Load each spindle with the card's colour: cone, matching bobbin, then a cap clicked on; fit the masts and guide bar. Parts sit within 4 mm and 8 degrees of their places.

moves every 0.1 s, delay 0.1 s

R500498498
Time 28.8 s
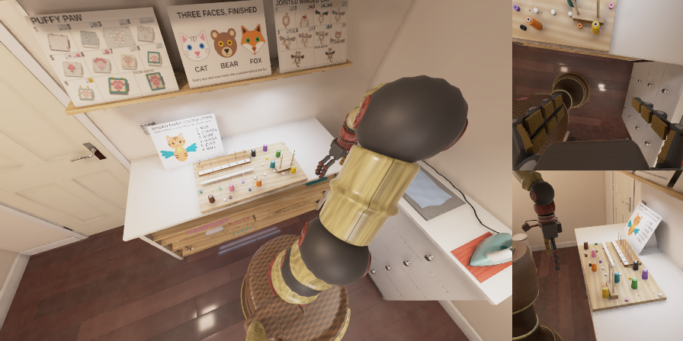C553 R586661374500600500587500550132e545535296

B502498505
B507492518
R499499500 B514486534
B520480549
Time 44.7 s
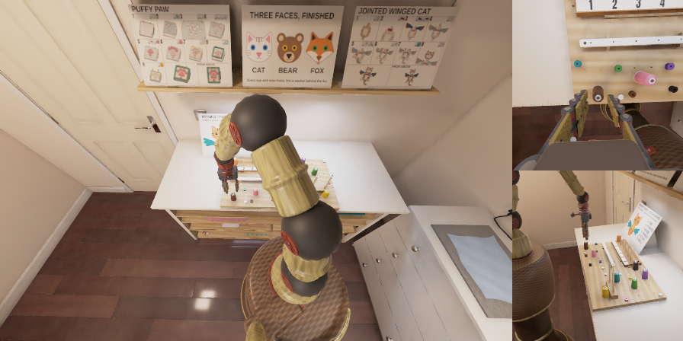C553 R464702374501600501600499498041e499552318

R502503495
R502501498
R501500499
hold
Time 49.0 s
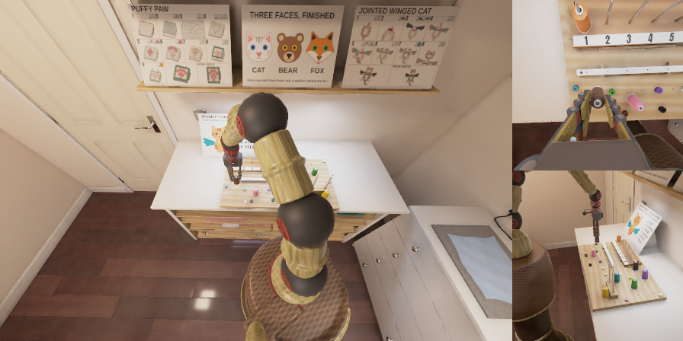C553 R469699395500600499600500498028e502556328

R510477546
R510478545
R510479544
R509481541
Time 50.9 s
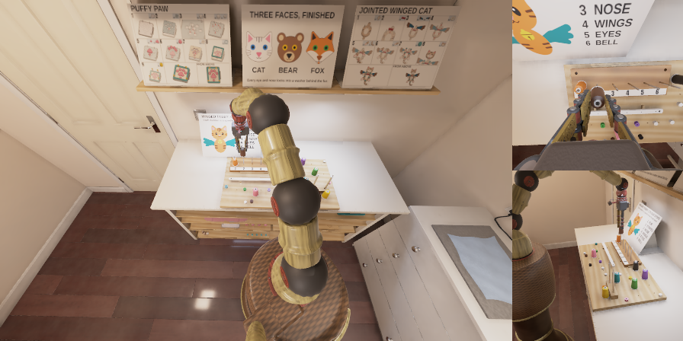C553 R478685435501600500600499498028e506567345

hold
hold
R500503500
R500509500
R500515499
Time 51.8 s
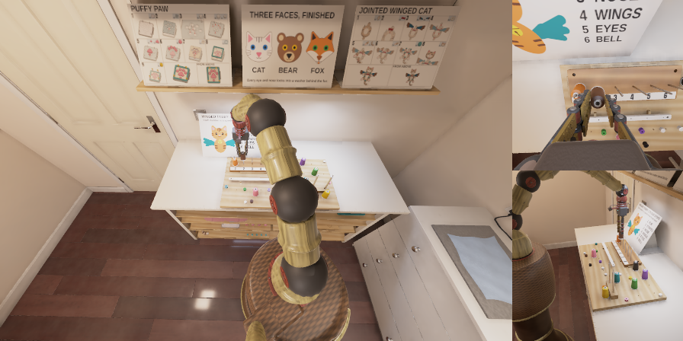C553 R477696435501600500600499498028e505572348

R501525499
R500516498
R500510498
hold
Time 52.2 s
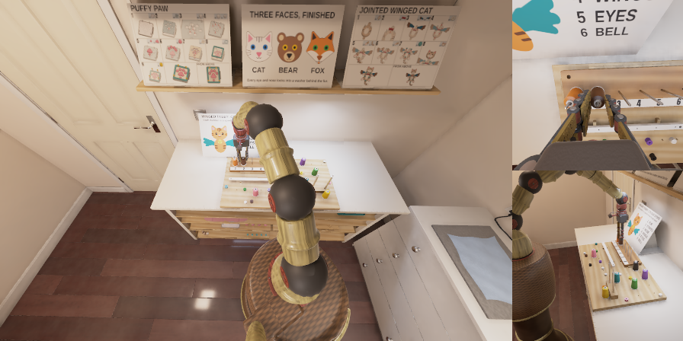C553 R477707435501600500600499498028e504578351

R501500499
hold
hold
R500499499500500500510
hold
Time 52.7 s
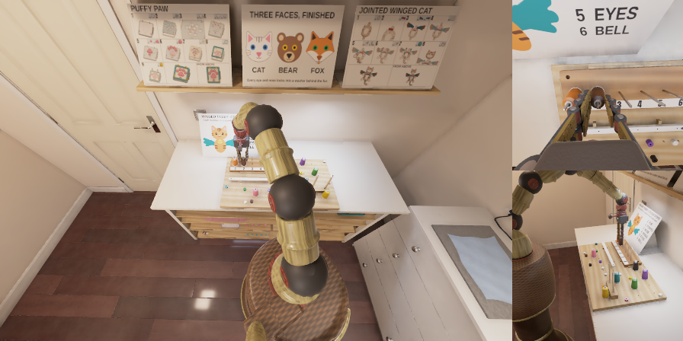C553 R477708435501600500600499498028e504579352

hold
hold
hold
hold
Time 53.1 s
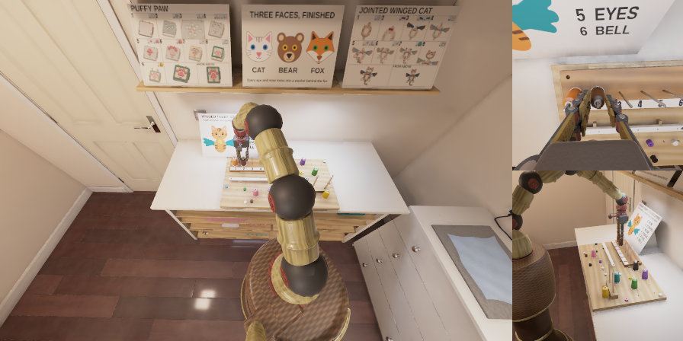C553 R477708435501600500600499498035e504579352

R500497498
R501489498
R501481496
R505474486
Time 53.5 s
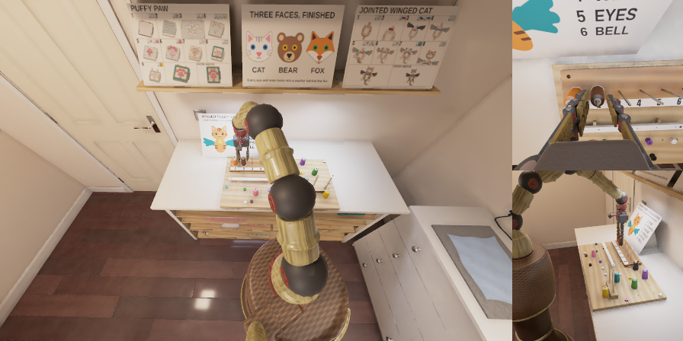C553 R477706434501600500600499498038e504578351

R510473473500500500503
R515482460
R518494451
R519501448
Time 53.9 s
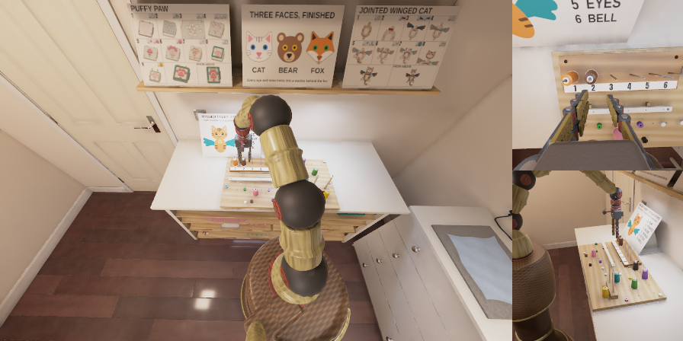C553 R482698422500600501600500498039e507566342

R518502449
R519502448
R519502448
R518502452
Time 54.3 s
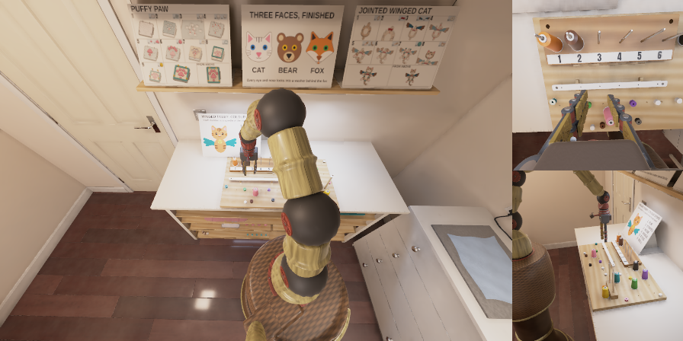C553 R490699400500600501600500498041e511556330

R516504457
R512505467
R509506476
R505505485
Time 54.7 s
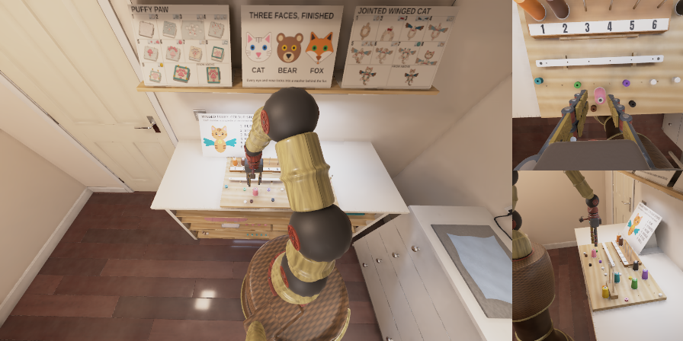C553 R495702384500600501600500498041e514551322

R503505491
R502503496
R502502498
hold
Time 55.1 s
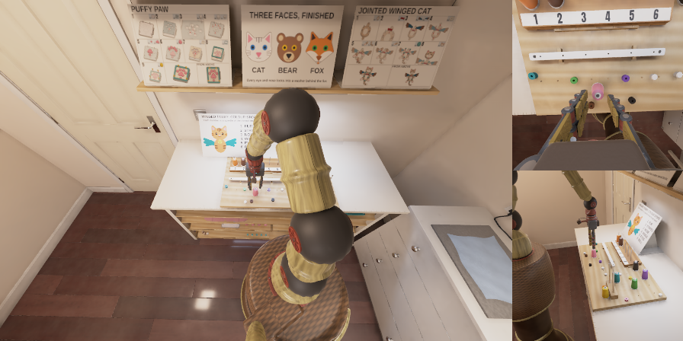C553 R497704381501600500600499498041e515551320

hold
R500498499
hold
R500499499
R501505499
R501511499
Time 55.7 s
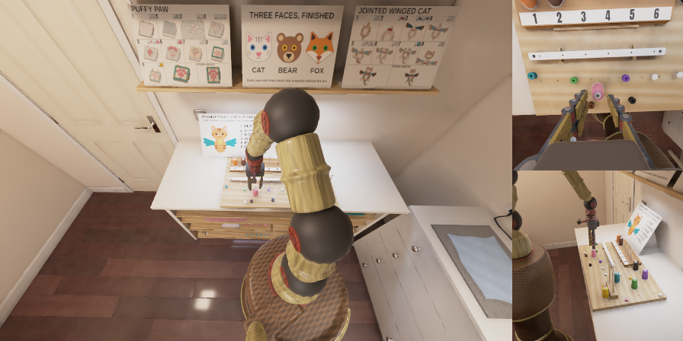C553 R496705381501600500600499498041e515551321

R501515499
R501515500
R501512499
R501508499
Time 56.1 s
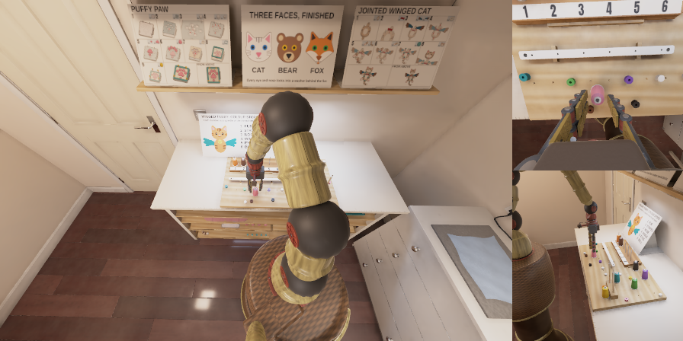C553 R497712380501600500600499498041e514554325

hold
hold
R500498499500500501460
hold
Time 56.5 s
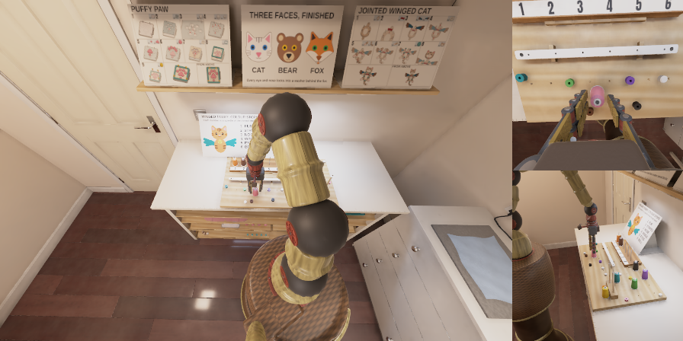C553 R497713380500600500600500498041e513556326

hold
R501499499
R501499499
hold
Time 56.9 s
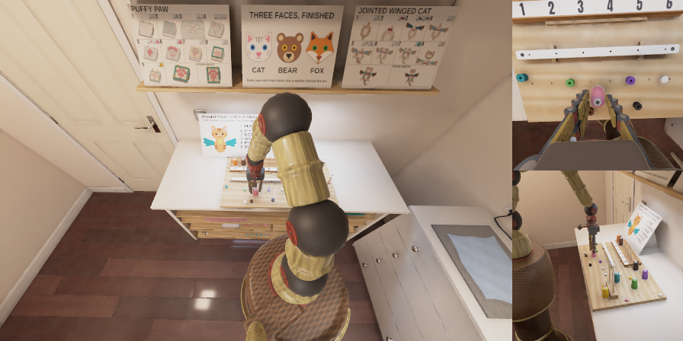C553 R497713380500600500600500498029e513556326

hold
hold
hold
hold
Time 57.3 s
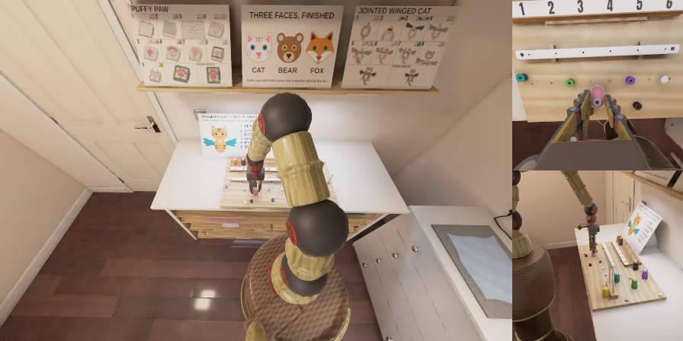C553 R497713380500600500600500498028e513556326

R501497500
R500491503
R499484508
R498478520
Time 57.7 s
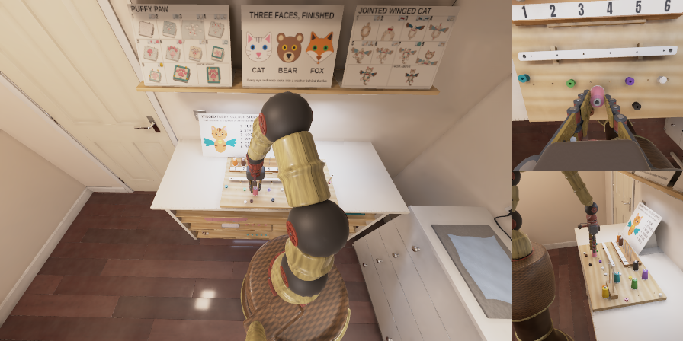C553 R496710382500600500600500498028e514555325

R497475533
R496474542
R496474545
R496473547
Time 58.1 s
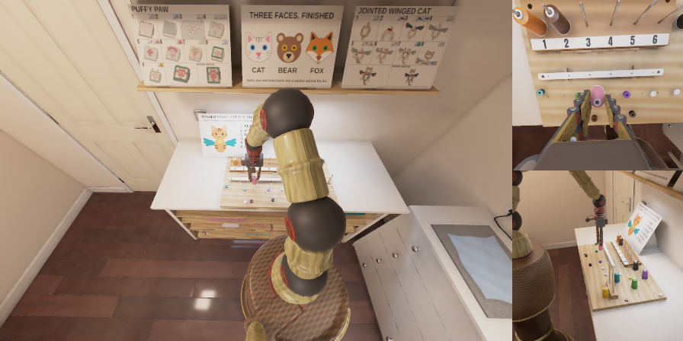C553 R495701397500600499600500498028e514554328

R496473546
R496474545
R496474545
R496475542
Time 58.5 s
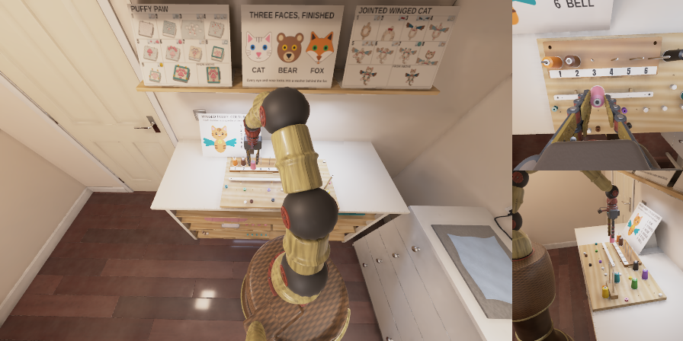C553 R493690417500600499600500498028e514557334

R497479537
R497486530
R497493522
R498500512
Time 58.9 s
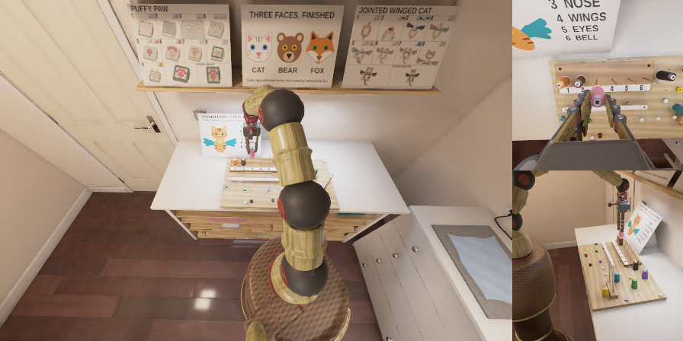C553 R492683432500600499600500498028e514562341

R499503505
R500503500
R500501499
hold
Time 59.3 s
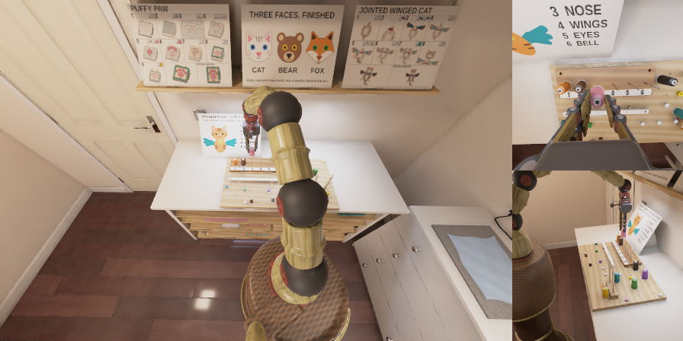C553 R492684434500600500600500498028e513565344

hold
hold
R500504498
R501510498
R501515498
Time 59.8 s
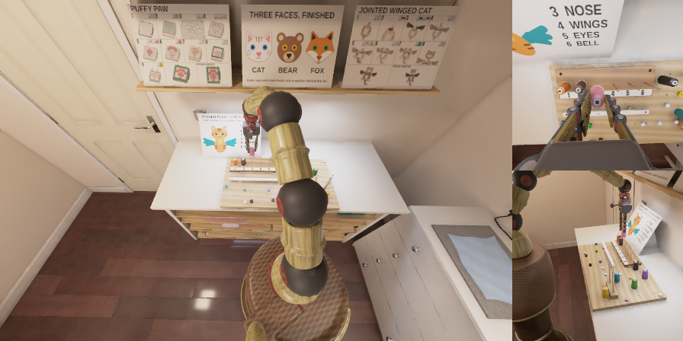C553 R492685435500600500600500498028e513565344

R500518499
R500526499
R500532498
R500531498
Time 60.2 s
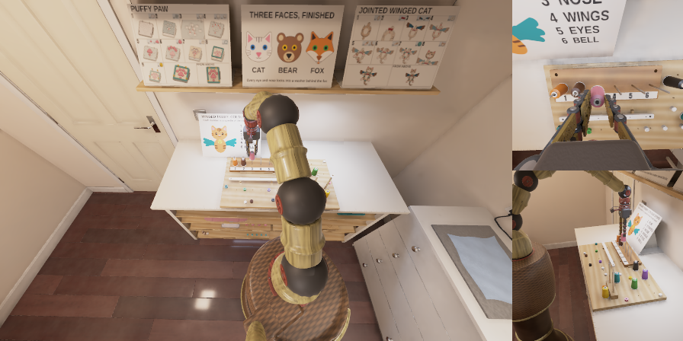C553 R492695435500600500600500498028e512569348

R500524499
R500516498
R500510498
R500504498
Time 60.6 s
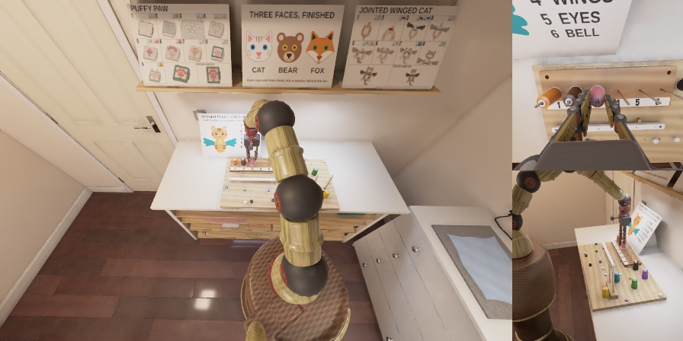C553 R492706434500600500600500498028e512575351

R500500499
hold
hold
R500498499500500500510
hold
